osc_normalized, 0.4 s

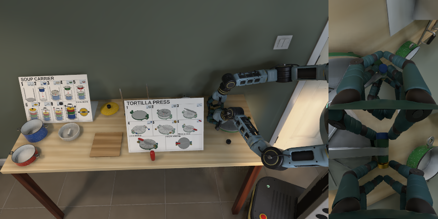R 639 -139 63, 28 10 -96, 94 18 29, 23, tips 19 -19 129, 19 20 131, -19 7 128, -19 -8 128. L 624 -49 57, 60 -31 -74, 80 17 58, 0, tips 18 6 130, 19 -7 130, -19 -17 131, -19 17 131. Base. Camera 447 894 1080, 32 -63 -71, -90 -43 -4

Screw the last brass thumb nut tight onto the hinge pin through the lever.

[-0.003, -0.007, -0.004, 0.048, -0.287, 0.000, 0.61, 0.000, 0.000, 0.000, 0.000, 0.000, 0.000, 0.000, 0.000, 0.000, 0.000, 0.000, 0.000, 0.000, 0.000, 0.000, 0.000, 0.000, 0.000, 1.00, 0.000, 0.000, 0.000, 0.000, 0.000, 0.000, 0.000, 0.000, 0.000, 0.000, 0.000, 0.000, 0.000, 0.000, 0.000]
